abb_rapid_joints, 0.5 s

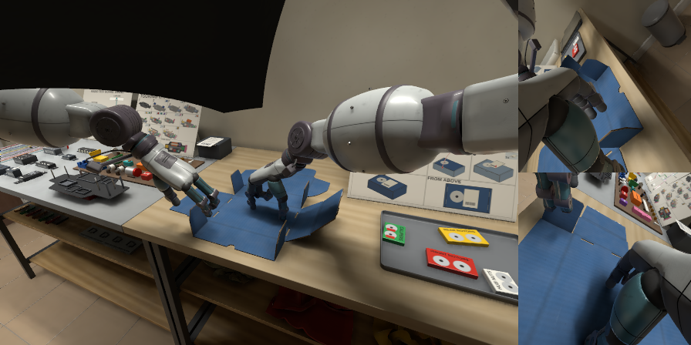R joints 86 38 -100 91 97 -37 -33, 664 -31 873, 0 0 -100, 22 98 0, 54, tips 21 6 154, 21 108 155, 8 54 91. L joints 79 61 -92 122 71 -36 -34, 534 124 934, 34 -1 -94, 1 100 -1, 86, tips 21 -4 153, 30 -111 155, 6 -109 154. Torso joints 547. Base. Camera 116 -264 1279, 82 38 -43, 40 -92 -4
T_ROB_R: MoveAbsJ [86.1,37.8,-100.1,91.3,97.0,-37.2,-33.1], vmax, fine, tool0;
T_ROB_R: g_MoveTo 54.2;
T_ROB_R: Set_thumb [20.8,6.4,153.6];
T_ROB_R: Set_index [21.3,107.7,154.9];
T_ROB_R: Set_middle [8.3,54.3,90.8];
T_ROB_L: MoveAbsJ [79.0,60.9,-92.2,122.4,71.0,-36.2,-34.4], vmax, fine, tool0;
T_ROB_L: g_MoveTo 86.0;
T_ROB_L: Set_thumb [21.3,-3.9,153.3];
T_ROB_L: Set_index [29.8,-111.3,154.8];
T_ROB_L: Set_middle [6.1,-109.3,154.5];
Set_torso [546.9];
Set_base [0.0,0.0,0.0];

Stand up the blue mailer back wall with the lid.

T_ROB_R: MoveAbsJ [85.1,37.8,-100.0,90.5,97.3,-36.4,-34.3], vmax, fine, tool0;
T_ROB_R: g_MoveTo 56.9;
T_ROB_R: Set_thumb [21.6,5.0,153.7];
T_ROB_R: Set_index [21.0,110.8,154.8];
T_ROB_R: Set_middle [8.3,54.4,90.2];
T_ROB_L: MoveAbsJ [77.7,61.1,-92.1,123.2,65.4,-35.2,-32.1], vmax, fine, tool0;
T_ROB_L: g_MoveTo 71.1;
T_ROB_L: Set_thumb [21.4,-11.5,153.3];
T_ROB_L: Set_index [29.7,-103.6,154.8];
T_ROB_L: Set_middle [6.1,-100.8,154.5];
Set_torso [545.7];
